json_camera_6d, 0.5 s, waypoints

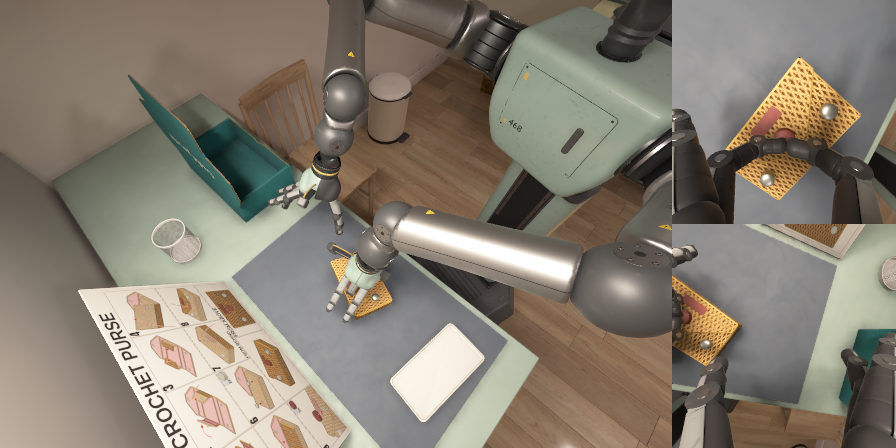R -59 -18 764, -24 65 72, -90 -42 8, 126, tips 0 -76 145, 23 102 130, 0 74 147, -23 102 130. L 56 140 777, -9 42 90, 52 -75 40, 0, tips 0 11 127, 23 -101 131, 0 -4 128, -23 -101 131. Base. Camera 801, -6 -51 -86
{"right": {"position": [-0.059, -0.018, 0.764], "rotation": [-0.362, 0.632, -0.685, -0.901, -0.425, 0.085], "gripper": 0.126, "thumb": [0.000, -0.076, 0.145], "index": [0.023, 0.102, 0.130], "middle": [0.000, 0.074, 0.147], "ring": [-0.023, 0.102, 0.130]}, "left": {"position": [0.056, 0.140, 0.777], "rotation": [-0.849, -0.508, 0.148, 0.520, -0.752, 0.404], "gripper": 0.000, "thumb": [0.000, 0.011, 0.127], "index": [0.023, -0.101, 0.131], "middle": [0.000, -0.004, 0.128], "ring": [-0.023, -0.101, 0.131]}, "base": [0.000, 0.000, 0.000]}

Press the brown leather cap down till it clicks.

{"right": {"position": [-0.060, -0.017, 0.765], "rotation": [-0.362, 0.634, -0.684, -0.902, -0.424, 0.085], "gripper": 0.126, "thumb": [0.000, -0.077, 0.145], "index": [0.023, 0.103, 0.129], "middle": [0.000, 0.074, 0.146], "ring": [-0.023, 0.103, 0.129]}, "left": {"position": [0.057, 0.147, 0.789], "rotation": [-0.849, -0.507, 0.152, 0.521, -0.754, 0.400], "gripper": 0.000, "thumb": [0.000, 0.009, 0.129], "index": [0.023, -0.102, 0.130], "middle": [0.000, -0.004, 0.131], "ring": [-0.023, -0.102, 0.130]}, "base": [0.000, 0.000, 0.000]}
